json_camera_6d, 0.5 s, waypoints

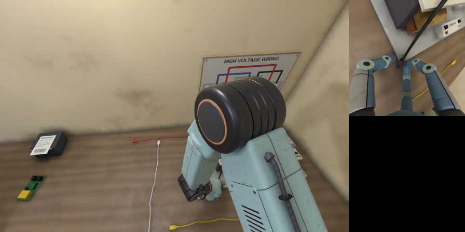R 192 314 704, 54 37 76, 68 33 -65, 19, tips 0 -36 146, 7 3 147, -7 4 147. Base. Head 3 44. Camera 744, 0 -72 -70
{"arm": {"position": [0.192, 0.314, 0.704], "rotation": [0.496, -0.865, 0.075, 0.682, 0.335, -0.650], "gripper": 0.019, "thumb": [0.000, -0.036, 0.146], "index": [0.007, 0.003, 0.147], "middle": [-0.007, 0.004, 0.147]}, "base": [0.000, 0.000, 0.000], "head": [0.053, 0.769]}

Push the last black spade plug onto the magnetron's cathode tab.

{"arm": {"position": [0.192, 0.315, 0.705], "rotation": [0.496, -0.865, 0.075, 0.683, 0.335, -0.649], "gripper": 0.000, "thumb": [0.000, -0.029, 0.146], "index": [0.003, 0.002, 0.146], "middle": [-0.003, 0.002, 0.146]}, "base": [0.000, 0.000, 0.000], "head": [0.055, 0.771]}
